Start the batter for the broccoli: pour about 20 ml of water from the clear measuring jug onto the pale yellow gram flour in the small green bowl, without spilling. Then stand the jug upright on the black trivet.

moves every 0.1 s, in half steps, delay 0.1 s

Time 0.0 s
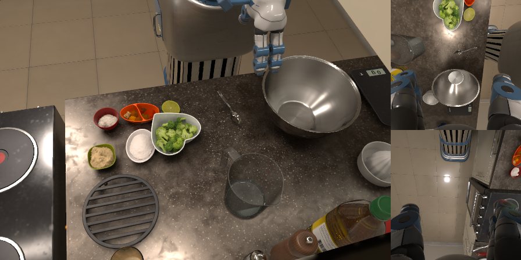C559 R415594453500600500522500402115t500428616i515570617m485570617e462521511 L538607371500600500478500598114t500572616i515429617m485429617e538509435

hold
R500504500 L500504500
R500516500e500516500 L500516500e500516500
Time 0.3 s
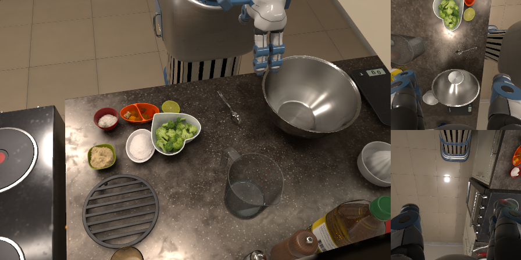C559 R415594453500600500522500402115t500428616i515570617m485570617e462521511 L538607371500600500478500598114t500572616i515429617m485429617e538509435

R500530500e500532500 L500530500e500534502
R502542500e500542500 L500542500e500542500
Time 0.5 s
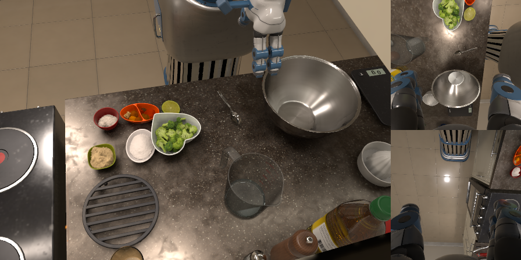C559 R415596453500600500522500402115t500428616i515570617m485570617e462522511 L538608371500600500478500598114t500572616i515429617m485429617e538510434

R500550500e498542500 L500550500e500542494
R500548500e498542500 L502548500e500540496
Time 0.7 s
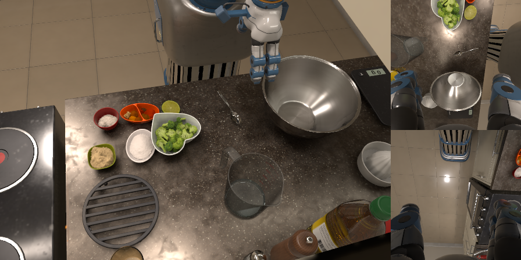C559 R415602453500600500522500402115t500428616i515570617m485570617e462527511 L538614371500600500478500598114t500572616i515429617m485429617e538515434

R500542500e500540500 L502542500e500540498
R502538500e502540500 L500538500e500540500
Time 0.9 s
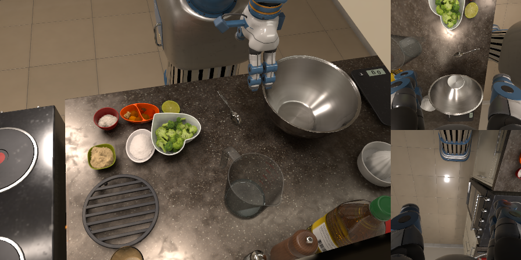C559 R415608453500600500522500402115t500428616i515570617m485570617e462531511 L538620371500600500478500598114t500572616i515429617m485429617e538519433

R502540500e500540500 L500540502e500540500
R500536500e500540500 L500538500e500540502
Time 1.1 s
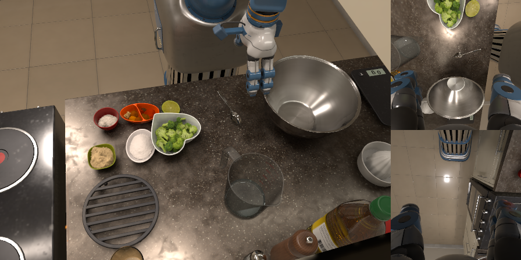C559 R415612453500600500522500402115t500428616i515570617m485570617e462536511 L538624371500600500478500598114t500572616i515429617m485429617e538523433

R500538500e500540500 L500540500e500540500
R500540500e500540500 L500540500e500540500
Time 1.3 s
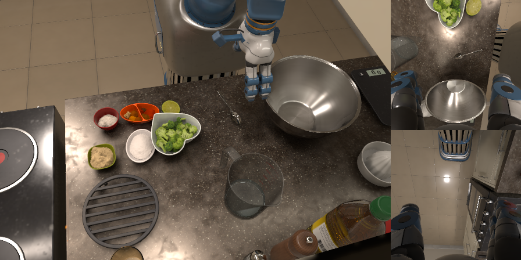C559 R415616453500600500522500402115t500428616i515570617m485570617e462540511 L538629371500600500478500598114t500572616i515429617m485429617e538528433

R500532502e502538502 L502532500e500540506
R500518502e504530502 L502518500e500532510
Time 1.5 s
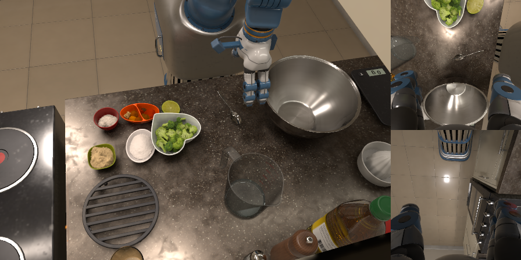C559 R415621453500600500522500402115t500428616i515570617m485570617e462545511 L538633371500600500478500598114t500572616i515429617m485429617e538532433

hold
hold
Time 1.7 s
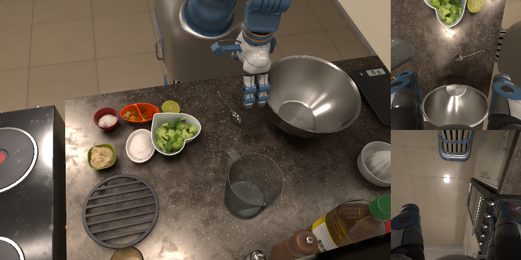C559 R415622453500600500522500402115t500428616i515570617m485570617e462548511 L538634371500600500478500598114t500572616i515429617m485429617e538536435

L500500500
hold
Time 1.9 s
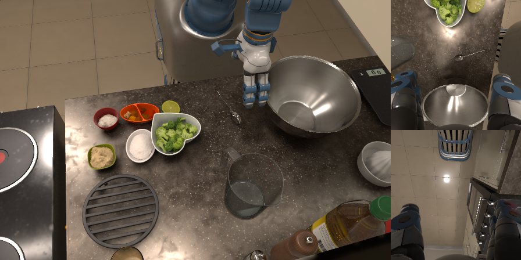C559 R415622453500600500522500402115t500428616i515570617m485570617e462548511 L538634371500600500478500598114t500572616i515429617m485429617e538536435

hold
L486498493494496502500
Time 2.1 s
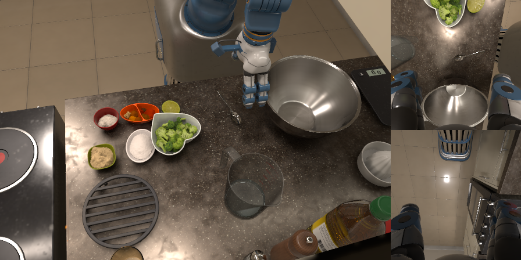C559 R415622453500600500522500402115t500428616i515570617m485570617e462548511 L538634371500600500478500598114t500572616i515429617m485429617e538536435

L469498481488492506500
L453496468480488509500
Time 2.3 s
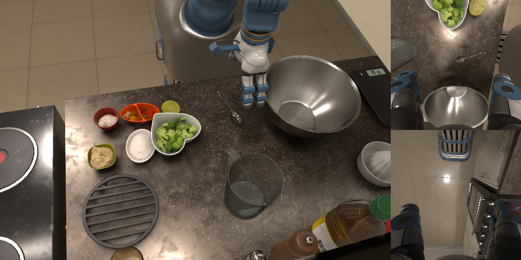C559 R415622453500600500522500402115t500428616i515570617m485570617e462548511 L537634370499600498477501597114t500572616i515429617m485429617e538536435

L442494458474484511500
L438492454472482513500
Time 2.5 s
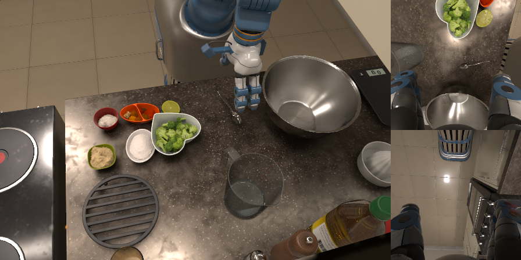C559 R415622453500600500522500402115t500428616i515570617m485570617e462548511 L530634366495599489471509595114t500572616i515429617m485429617e538536435

L440490452470482513500
L442488452470480513500
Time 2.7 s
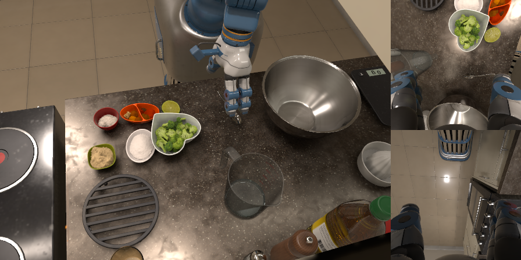C559 R415622453500600500522500402115t500428616i515570617m485570617e462548511 L524633361492597478464517592114t500572616i515429617m485429617e538536436

L446488452470480513500
L448486452470480513500
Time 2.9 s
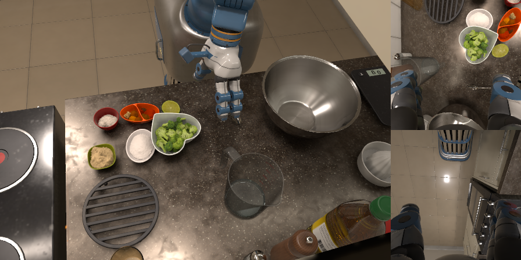C559 R415622453500600500522500402115t500428616i515570617m485570617e462548511 L519632357490595470458523588114t500572616i515429617m485429617e537536436

L452486454470480513500
L456486454470478513500
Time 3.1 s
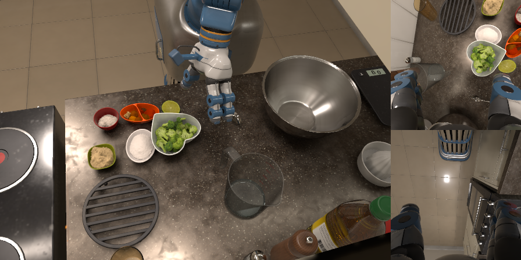C559 R415622453500600500522500402115t500428616i515570617m485570617e462548511 L512630350488589456448532579114t500572616i515429617m485429617e534536435

L460484454470478511500
L464484455472478511500
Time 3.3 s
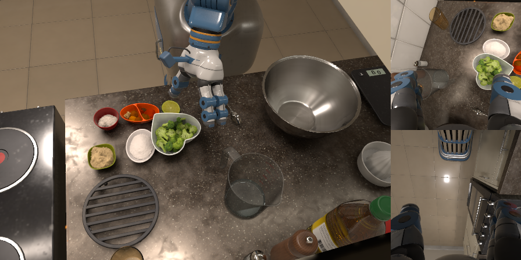C559 R415622453500600500522500402115t500428616i515570617m485570617e462548511 L508629347487585448442536573114t500572616i515429617m485429617e530535434

L466484455472478511500
L470482457472478511500
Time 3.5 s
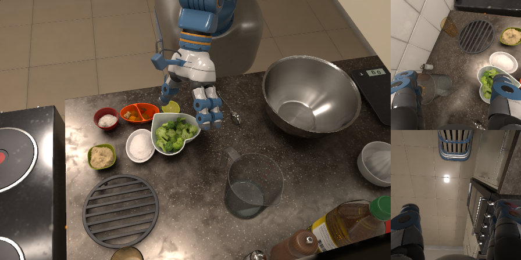C559 R415622453500600500522500402115t500428616i515570617m485570617e462548511 L503627341489577437433541562114t500572616i515429617m485429617e523535433

L474484459472476511500
L478484461472476511500
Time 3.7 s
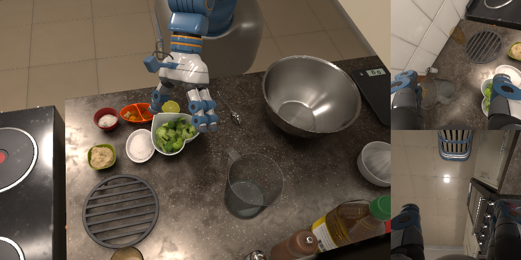C559 R415622453500600500522500402115t500428616i515570617m485570617e462548511 L500625336492570429426544551114t500572616i515429617m485429617e513536433

L483486463474478511500
L487488468478480511500e440520492
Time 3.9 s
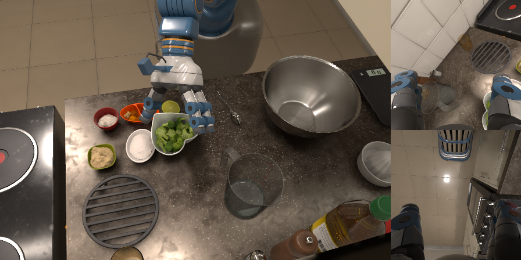C559 R415622453500600500522500402115t500428616i515570617m485570617e462548511 L497623332496562421420545539114t500572616i515429617m485429617e503538433

L489490474482484509500e479510485
L491490476482484507500e517498473
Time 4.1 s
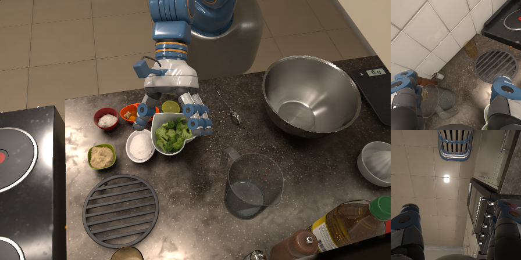C559 R415622453500600500522500402115t500428616i515570617m485570617e462548511 L496622328500555417416544530114t500572616i515429617m485429617e496540432

L495490474480480509500e546492456
L497490472478476509500e575492433
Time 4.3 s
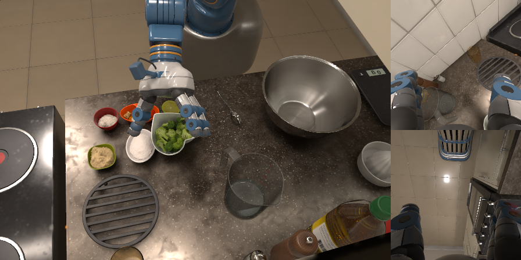C559 R415622453500600500522500402115t500428616i515570617m485570617e462548511 L494621326503550413413544522114t500572616i515429617m485429617e497540429

L499492476482478509500e591498422
L501496482486484507500e609508414
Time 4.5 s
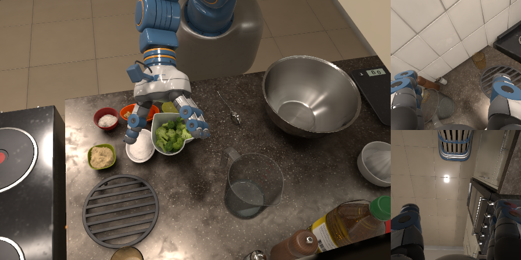C559 R415622453500600500522500402115t500428616i515570617m485570617e462548511 L494620323508544411410542513114t500572616i515429617m485429617e505539422

L501494486488486506500e634528397
L505492486488486506500e630548395
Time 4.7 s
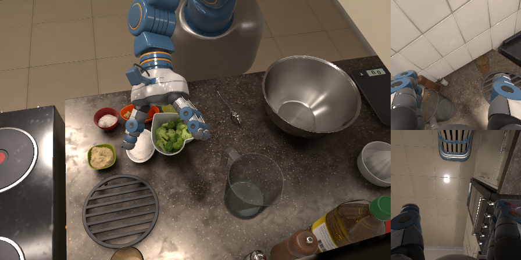C559 R415622453500600500522500402115t500428616i515570617m485570617e462548511 L494620321514539409408540503114t500572616i515429617m485429617e516540413

L505496482484482507500e590560402
L505496478480476509500e549564410
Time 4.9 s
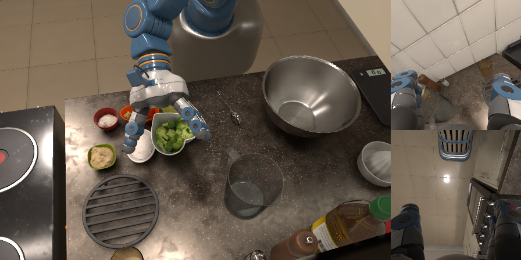C559 R415622453500600500522500402115t500428616i515570617m485570617e462548511 L494619320517537409408538498114t500572616i515429617m485429617e530545401

L503498478478472511500
L507500480478472511500
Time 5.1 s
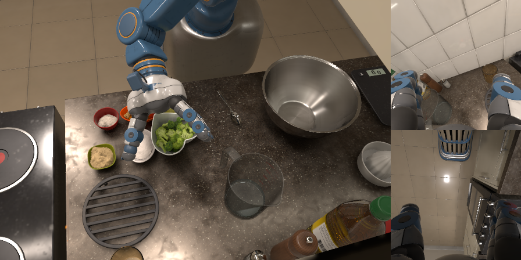C559 R415622453500600500522500402115t500428616i515570617m485570617e462548511 L495619317526530408407533484114t500572616i515429617m485429617e535552392

L511504482478472511500
L513504483480470511500
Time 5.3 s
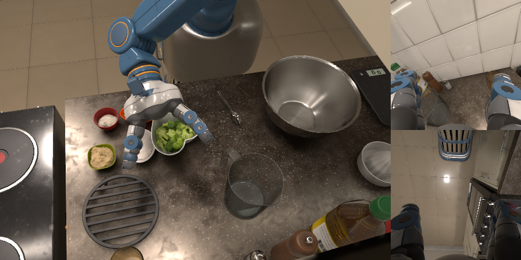C559 R415622453500600500522500402115t500428616i515570617m485570617e462548511 L496619315535524410408528472114t500572616i515429617m485429617e536558384

L515506485482468511500
L517510485482468509500e475540463
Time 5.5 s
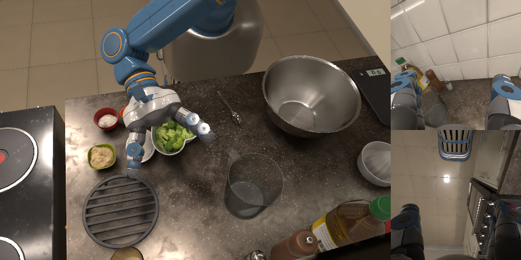C559 R415622453500600500522500402115t500428616i515570617m485570617e462548511 L497620313545520413411521460114t500572616i515429617m485429617e535563378

L520514487482468509500e465528473
L520514489484468511500e461520481
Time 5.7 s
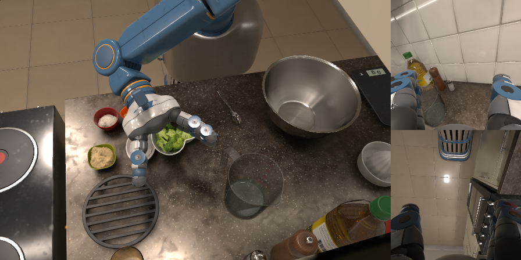C559 R415622453500600500522500402115t500428616i515570617m485570617e462548511 L499621311554516418416515448114t500572616i515429617m485429617e532568374

L520518493484468511500e461518485
L522522493486468511500e461518485
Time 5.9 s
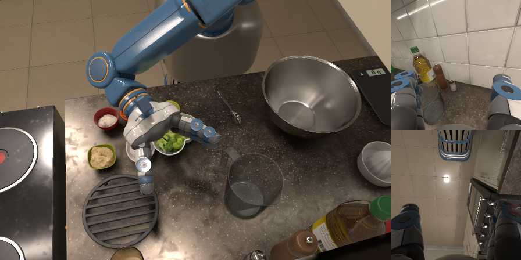C559 R415622453500600500522500402115t500428616i515570617m485570617e462548511 L501623310563514424423509437114t500572616i515429617m485429617e528570372

L522526495488468510500e463520485
L524526495488466510500e465522487
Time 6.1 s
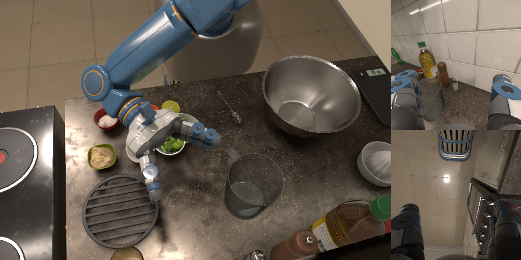C559 R415622453500600500522500402115t500428616i515570617m485570617e462548511 L504625309572513432431502428114t500572616i515429617m485429617e523572371

L524532497490466512500e466524489
L524534499492466512500e466524489
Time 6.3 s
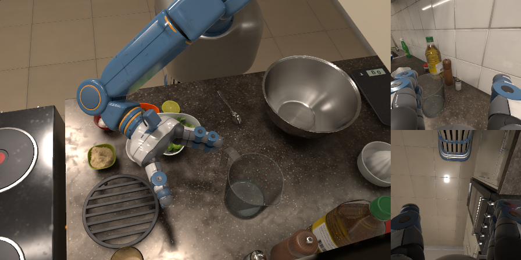C559 R415622453500600500522500402115t500428616i515570617m485570617e462548511 L506629309580514441441496419114t500572616i515429617m485429617e520575369

L524536499494464510500e467526487
L524538499496464510500e467528487
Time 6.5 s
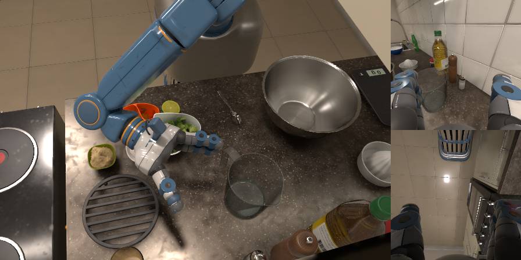C559 R415622453500600500522500402115t500428616i515570617m485570617e462549511 L509633309586516452452492412114t500572616i515429617m485429617e516577368

L524542501496466510500e468530489
L524544501498466510500e470534489
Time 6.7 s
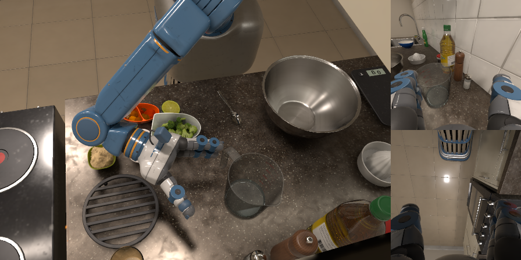C559 R415622453500600500522500402115t500428616i515570617m485570617e462548511 L511637308591519464465489407114t500572616i515429617m485429617e512581367

L522546501500464510500e472538489
L522548501502464510500e472542489
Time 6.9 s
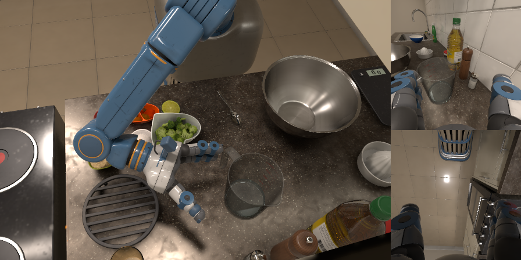C559 R415622453500600500522500402115t500428616i515570617m485570617e462548511 L514642308595522476478487403114t500572616i515429617m485429617e509584366

L522548501504466510500e474546489
L522550501504466510500e477556487
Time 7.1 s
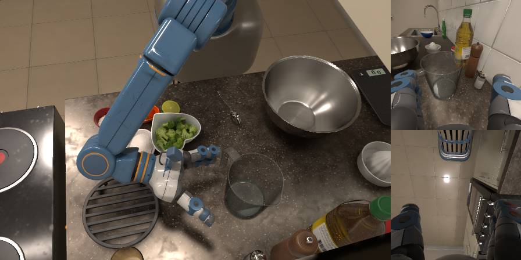C559 R415622453500600500522500402115t500428616i515570617m485570617e462548511 L516647308596526490492488401114t500572616i515429617m485429617e505589364

L522550499506466510500e481564487
L520548497508466510500e487578484
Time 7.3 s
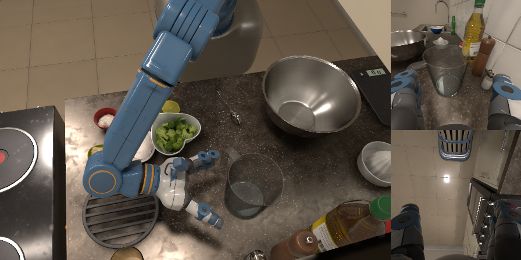C559 R415622453500600500522500402115t500428616i515570617m485570617e462548511 L519653308596529503506490401114t500572616i515429617m485429617e503595363

L518544497508470510500
L516538499508476508500
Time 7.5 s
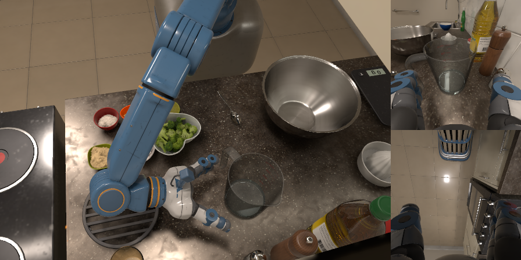C559 R415622453500600500522500402115t500428616i515570617m485570617e462548511 L520658308593532516519494402114t500572616i515429617m485429617e501603361

L512526500508482504500
L508518500506488504500
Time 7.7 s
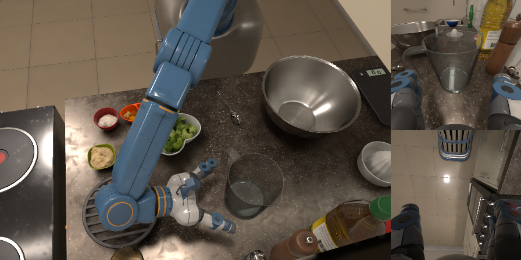C559 R415622453500600500522500402115t500428616i515570617m485570617e462548511 L522662308591534525527498404114t500572616i515429617m485429617e501612360

L506512500502494502500
hold
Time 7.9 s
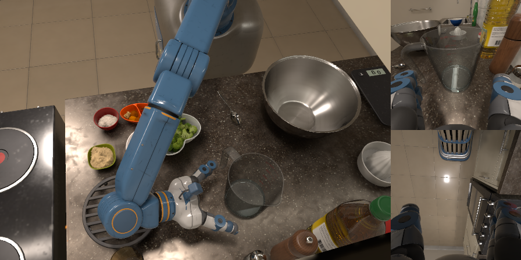C559 R415622453500600500522500402115t500428616i515570617m485570617e462548511 L523664308589534529531500405114t500572616i515429617m485429617e501619360

hold
L500498500500500500500
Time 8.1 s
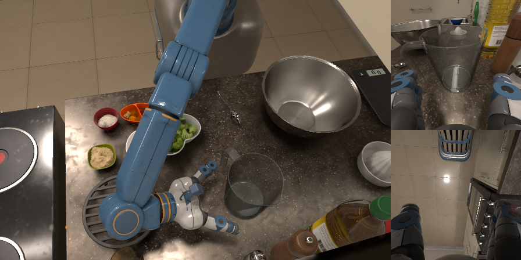C559 R415622453500600500522500402115t500428616i515570617m485570617e462548511 L523664308589534529531500405114t500572616i515429617m485429617e501620360

hold
hold
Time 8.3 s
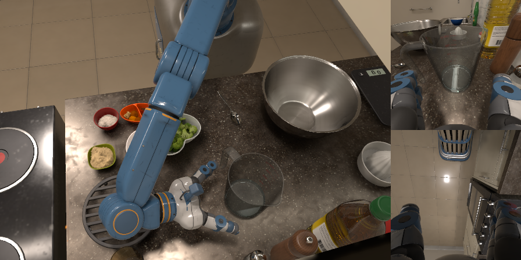C559 R415622453500600500522500402115t500428616i515570617m485570617e462548511 L523664308589534529531500405114t500572616i515429617m485429617e501620360

L512504506
L526506511
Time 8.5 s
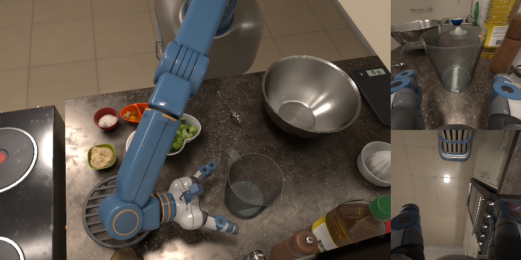C559 R415622453500600500522500402115t500428616i515570617m485570617e462548511 L523664308589534529531500405114t500572616i515429617m485429617e501620360

L541508516500498500500
L547510518
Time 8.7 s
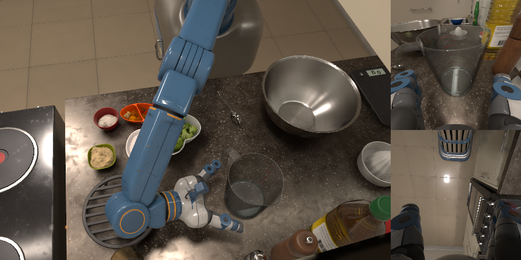C559 R415622453500600500522500402115t500428616i515570617m485570617e462548511 L527665309589534529531500405114t500572616i515429617m485429617e503617359

L545508516
L537506515
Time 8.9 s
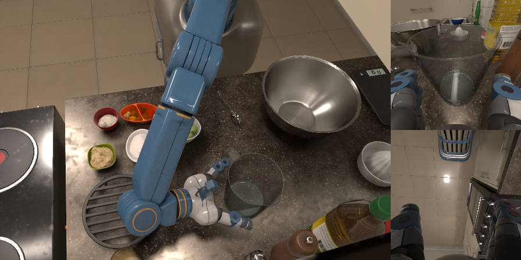C559 R415622453500600500522500402115t500428616i515570617m485570617e462548511 L532666311589534530532500405114t500572616i515429617m485429617e507612359

L524504511
L514502505
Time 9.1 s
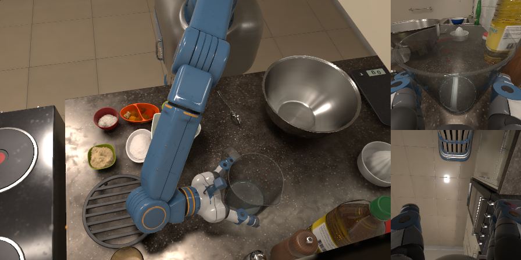C559 R415622453500600500522500402115t500428616i515570617m485570617e462548511 L535667312589534530532500405114t500572616i515429617m485429617e510609358

L506502502
hold
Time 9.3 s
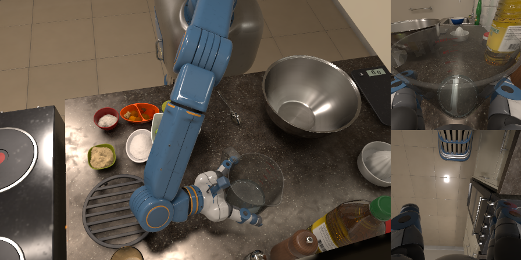C559 R415622453500600500522500402115t500428616i515570617m485570617e462548511 L537667313589534530532500405114t500572616i515429617m485429617e511608358

hold
hold
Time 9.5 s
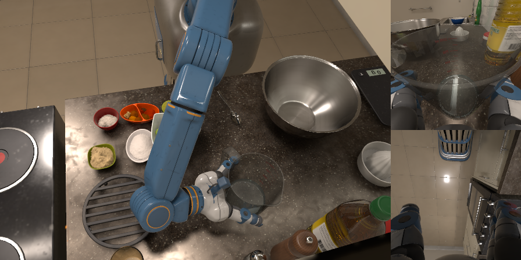C559 R415622453500600500522500402115t500428616i515570617m485570617e462548511 L537667313589534530532500405114t500572616i515429617m485429617e511608358

Li500506500m500506500
Li500511500m500511500
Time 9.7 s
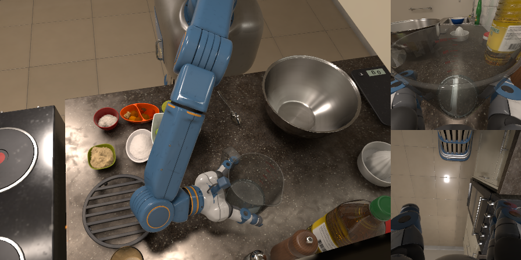C559 R415622453500600500522500402115t500428616i515570617m485570617e462548511 L537667313589534530532500405114t500572616i515430617m485430617e511608358

Li500512500m500512500
Li500510499m500510499
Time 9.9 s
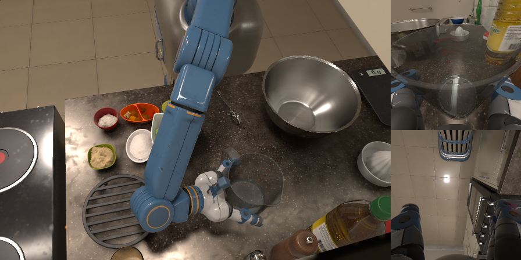C559 R415622453500600500522500402115t500428616i515570617m485570617e462548511 L537667313589534530532500405112t500572616i515437618m485437618e511608358

L502498500i500497499m500510499
Lt500494503i500502501m500501501
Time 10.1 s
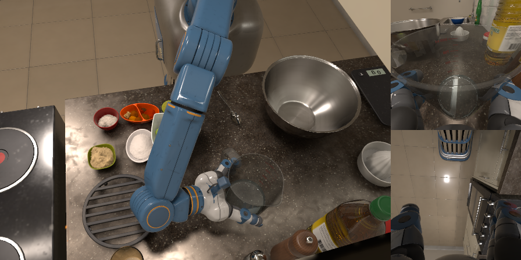C559 R415622453500600500522500402115t500428616i515570617m485570617e462548511 L537667313589534530532500405110t500573615i515439617m485441618e511608358

Lt500484507i501510503m500507502
Lt500474508i500520502m501515502
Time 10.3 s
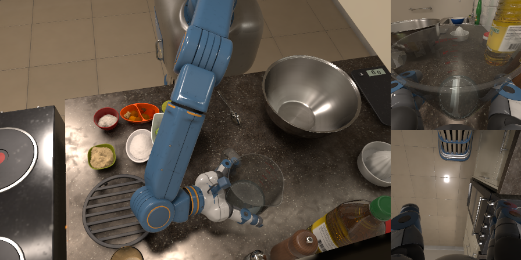C559 R415622453500600500522500402115t500428616i515570617m485570617e462548511 L537667313589534530532500405111t500573615i515438617m484442617e511608358

Lt500474507i500523502m501521501
Lm501522501
